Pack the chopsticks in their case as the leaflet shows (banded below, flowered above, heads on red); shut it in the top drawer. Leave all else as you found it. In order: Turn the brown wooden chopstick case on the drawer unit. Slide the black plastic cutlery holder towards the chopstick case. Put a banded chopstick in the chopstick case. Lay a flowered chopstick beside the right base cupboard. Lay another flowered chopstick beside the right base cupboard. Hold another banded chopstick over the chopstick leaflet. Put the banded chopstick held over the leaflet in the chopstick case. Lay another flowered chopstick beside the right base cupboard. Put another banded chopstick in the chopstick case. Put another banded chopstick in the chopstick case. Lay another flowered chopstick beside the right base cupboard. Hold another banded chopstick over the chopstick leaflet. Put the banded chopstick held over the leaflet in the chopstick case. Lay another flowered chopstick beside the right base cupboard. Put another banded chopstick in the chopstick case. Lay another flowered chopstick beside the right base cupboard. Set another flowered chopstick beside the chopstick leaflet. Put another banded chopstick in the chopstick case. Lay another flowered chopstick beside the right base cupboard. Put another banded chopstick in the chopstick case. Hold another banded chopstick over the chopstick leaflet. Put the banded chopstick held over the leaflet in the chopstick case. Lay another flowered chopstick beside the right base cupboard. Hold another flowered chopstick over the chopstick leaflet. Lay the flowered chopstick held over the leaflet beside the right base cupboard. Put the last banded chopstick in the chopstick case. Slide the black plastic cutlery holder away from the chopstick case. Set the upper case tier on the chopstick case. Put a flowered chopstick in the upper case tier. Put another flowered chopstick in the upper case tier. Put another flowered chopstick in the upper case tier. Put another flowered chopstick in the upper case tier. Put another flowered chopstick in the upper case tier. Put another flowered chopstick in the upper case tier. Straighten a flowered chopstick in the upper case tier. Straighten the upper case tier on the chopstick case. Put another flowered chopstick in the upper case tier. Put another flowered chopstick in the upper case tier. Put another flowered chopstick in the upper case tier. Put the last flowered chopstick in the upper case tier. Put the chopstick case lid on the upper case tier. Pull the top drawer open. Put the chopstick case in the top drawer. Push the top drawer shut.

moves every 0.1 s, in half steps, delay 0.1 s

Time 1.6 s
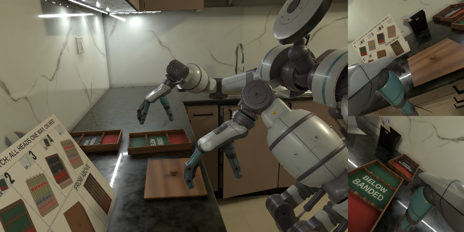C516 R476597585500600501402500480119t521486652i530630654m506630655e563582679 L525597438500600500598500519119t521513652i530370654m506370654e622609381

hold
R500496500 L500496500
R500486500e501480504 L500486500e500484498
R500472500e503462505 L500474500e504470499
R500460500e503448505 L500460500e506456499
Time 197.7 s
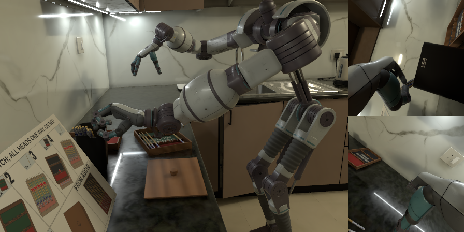C516 R460553674500600501402500482119t521486652i530630654m506630654e551531768 L431575482421537452560563451000t525455633i527428635m509446593e583512460

hold
hold
L501500498
Lt500499500i500502500
Lt499495500i500505500
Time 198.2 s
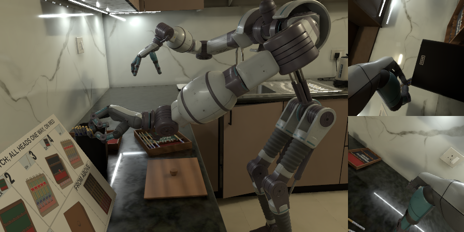C516 R460553674500600501402500482119t521486652i530630654m506630654e551531768 L429576481421537452560563451000t525455633i527428635m509446593e582513460

hold
Lt500496500i501505500
Lt501500500i500501500
L500500500t501500499i501502498m500500499
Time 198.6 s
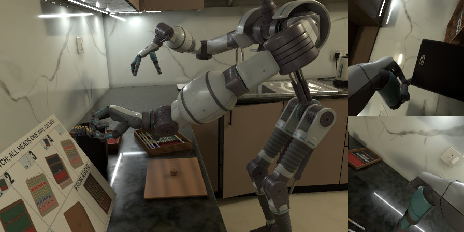C516 R460553674500600501402500482119t521486652i530630654m506630654e551531768 L429576481421537452560563451000t524451633i527432636m509446593e582513460

Lt500498498i500503498m500501496
hold
Li500503499m500500496
Lm500500496
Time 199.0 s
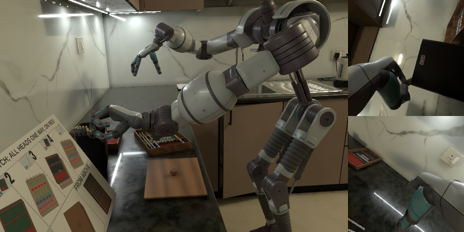C516 R460553674500600501402500482119t521486652i530630654m506630654e551531768 L429576481421537452560563451000t524451633i528433635m509447590e582513460

Lm500500496
L500496496m500500496
L503486488m500500496
L506474476500498500500
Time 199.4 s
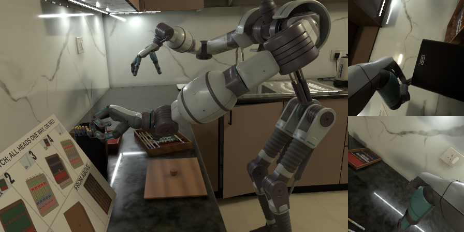C516 R460553674500600501402500482119t521486652i530630654m506630654e551531768 L429576480421537452560563451000t524451633i528433635m509446585e582512460

L508464465499498497500m500499497e520476487
L509452453500496496500e527466484
L510438440503494492500e535460482
L511426431502490489500e544458481
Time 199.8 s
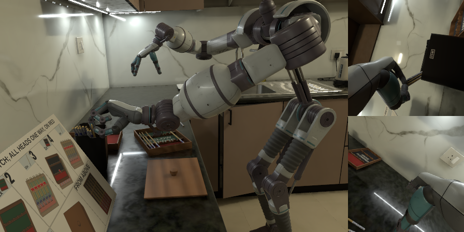C516 R460553674500600501402501482119t521486652i530630654m506630654e551531768 L431569473422538451561562452000t524451632i528434635m509445582e587508458

L515420426502490489500e542456482
L515424426502490489500e540454486
L511414424502490489500e536452488
L511418424502490489500e533454490
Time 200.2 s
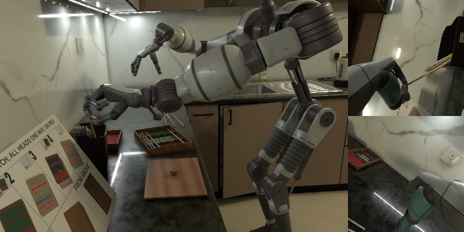C516 R460553674500600501402500482119t521486652i530630654m506630654e551531768 L434553458428544446569559457000t524451632i528434635m509445581e595499454

L513420425502492489500e532458492
L511416428502494494500e529454495
L511430438
L509452453
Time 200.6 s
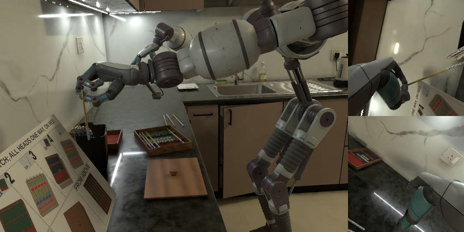C516 R460552674500600501402500482119t521486652i530630654m506630654e551531768 L437536443434549443574555462000t524451632i528434635m509445581e602490452

L506468466
L501476477
L500484486
L503492492
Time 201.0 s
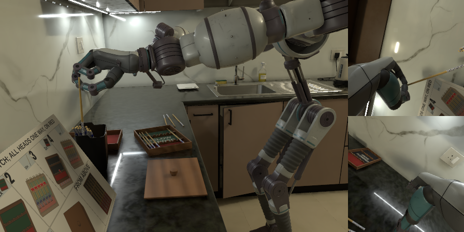C516 R460553674500600501402500482119t521486652i530630654m506630654e551530768 L438528435435550443575554462000t524451632i528434635m509445581e605488452

hold
L500500500
hold
hold
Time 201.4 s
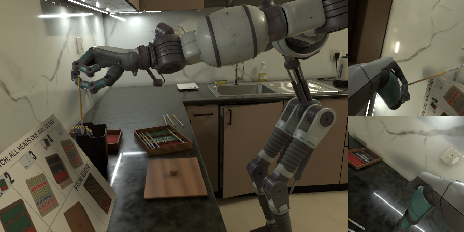C516 R460553674500600501402500482119t521486652i530630654m506630654e551530768 L438527434435549443575554462000t524451632i528434635m509445581e605487452

L531484530507500500500
L563466557516502501500e570496488
L581454574521502501500e586504484
L581460577522502500500e581518486
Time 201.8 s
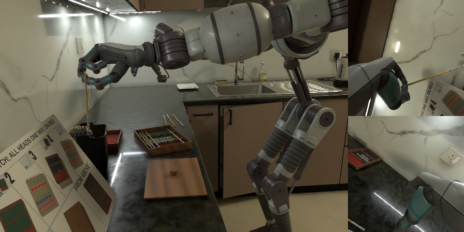C516 R459553674501600501402501482119t521486652i530630654m506630654e551531768 L444524440434552445574557464000t524451632i528434635m509445581e612486450

L575464579523502498500t501497500e573518490
L569472581524504496500
L567476584524504496500
L567482588524502496500
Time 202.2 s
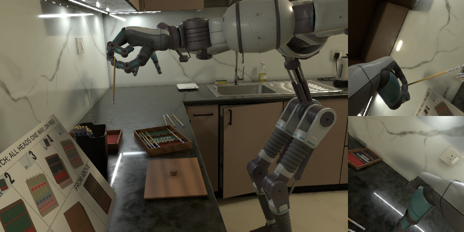C516 R460553674500600501402500482119t521486652i530630654m506630654e551531768 L460517456434560455574561472000t524451633i528434635m509445581e627490448

L566486593525500495500
L561490594526500493500
L555496595526500493500
L551506598525500490500
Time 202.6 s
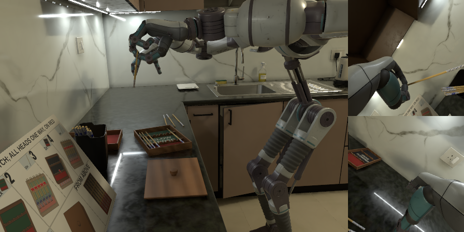C516 R460553674500600501402500482119t521486652i530630654m506630654e551531768 L473514475436569467576563483000t524450633i528433635m509445581e636493448

L547512600524500489500
L542518601524500489500
L536524602524498489500
L531532603523498486500
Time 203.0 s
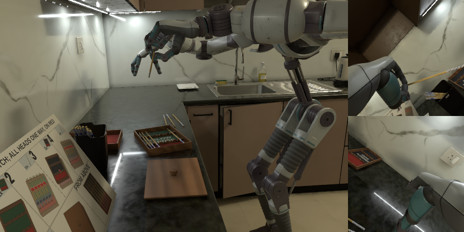C516 R460553674500600501402500482119t521486652i530630654m506630654e551531768 L484517496440578479580560493000t524450633i528433635m509445581e638494448

L525538602521498485500
L520542598520498487500e446474506
L515548598519498486500e437470505
L511550597519498486500e424470510
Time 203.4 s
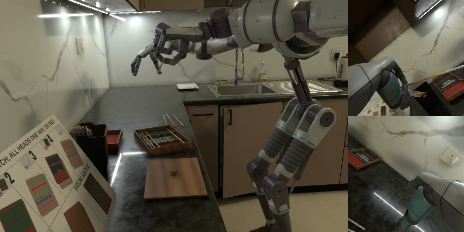C516 R460553674500600501402500482119t521486652i530630654m506630654e551531768 L490525518448585491585553504000t524450633i528433635m509445581e629490448

L506556597517498485500e416472512
L503560595515496484500e406472516
L498564592515496484500e395480525
L495564589514496485500e396482528
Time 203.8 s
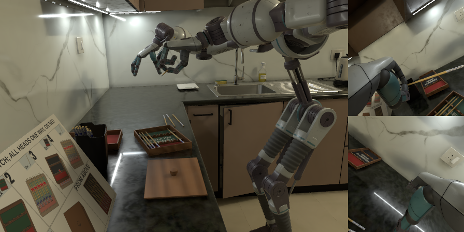C516 R460553674500600501402501482119t521486652i530630654m506630654e551531768 L492536538457590501590542512000t524450633i528433635m509445581e612485451

L493570588513498484500
L491572587510498485500
L487570587510498485500e389506547
L484574583510496485500e393510552
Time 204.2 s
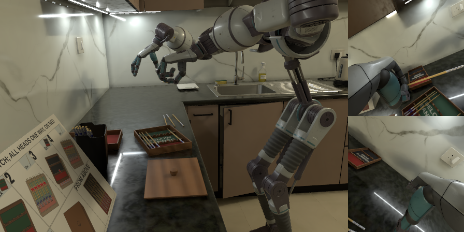C516 R460553674500600501402500482119t521486652i530630654m506630654e551531768 L491551557467594508593531517000t524450633i528433635m509445581e590483457

Re502498501 L483576582509496487500e396520554
L478570581509496489500e402522556
L483590577507498485500e405538558
L474572576506498487500e414534563
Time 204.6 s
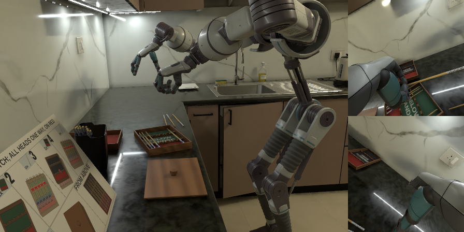C516 R460553674501600501402501482119t521486652i530630654m506630654e551531768 L488567574477596514596520522000t524450633i528433635m509445581e567487469

L475580575506496487500e417540565
L475584575506496487500e422546569
L474584574506498487500e429550569
L472580572505498489500e435550570
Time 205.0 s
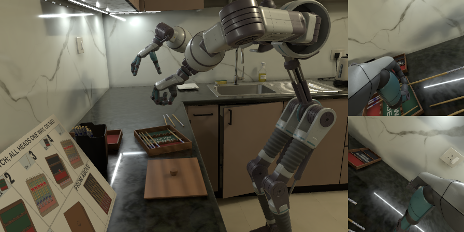C516 R460553674500600501402501482119t521486652i530630654m506630654e551531768 L483584590486597517596510525000t524450633i528433635m509445581e550495483

L472586570503498488500e440556573
L472584565503498488500e449552567
L481582545e466552552
L490578522501498498500e483552530
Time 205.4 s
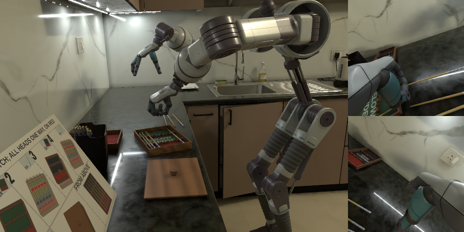C516 R460552674500600501402500482119t521486652i530630654m506630654e551531768 L477601605495598520597500526000t524450633i528433635m509445581e537505497

L497556505e495542516
L501538498502500501500e500526504
L502522497
L501514498
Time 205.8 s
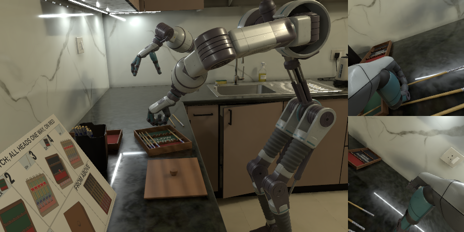C516 R460553674500600501402500482119t521486652i530630654m506630654e551531768 L476613608496598520596498527000t524450633i528433635m509445581e535513502

L500508500
hold
hold
L500500500
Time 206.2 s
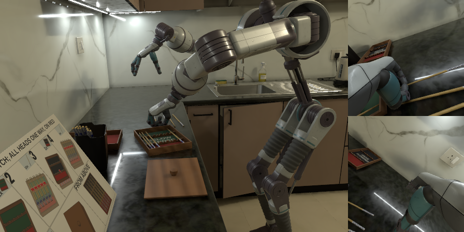C516 R460553674500600501402500482119t521486652i530630654m506630654e551531768 L476615608496598521596499527000t524450633i528433635m509445581e535515502

Lt501498499
Lt500499500i500501500
Lt500501500i500499500
hold
Lt500502500i500498500
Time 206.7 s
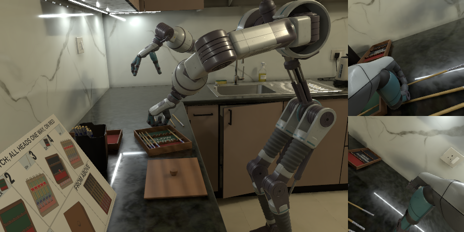C516 R460553674500600501402500482119t521486652i530630654m506630654e551531768 L476615608496598521596499527000t524451633i528433636m509445581e535515502

Lt500502500i500498500m500500501
Lt500505500i499495500m500500502
Lt500507500i499494500m500501506
Lm500500507
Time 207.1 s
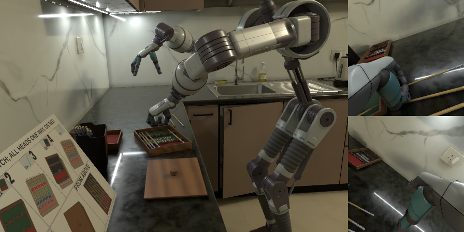C516 R460553674500600501402500482119t521486652i530630654m506630654e551531768 L476615608496598521596499527000t524454633i527429635m509445583e535515502

Lm500500507
Lt500502500m500500503
Lm500500503
L500498500m500500503
L500484500t500499501
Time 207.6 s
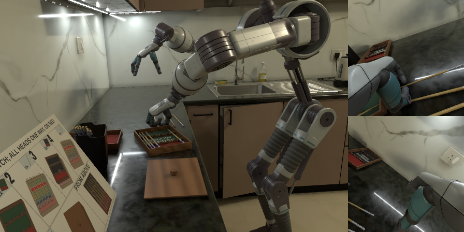C516 R460553674500600501402500482119t521486652i530630654m506630654e551531768 L476615608496598521596499527003t524459633i527426636m509446590e535515502

L499468497
L499450494t500499500e503460488
L495440485497500501500
L485436457491502503500
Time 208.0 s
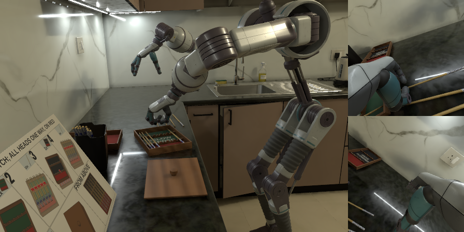C516 R460553674500600501402500482119t521486652i530630654m506630654e551531768 L476609607496598521596499527002t524458634i527426636m509446593e536511500

L480444428484504506500e525444461
L473446409483506508500e532440459
L473448406481506507500e535444456
L473450406481506507500e538450456
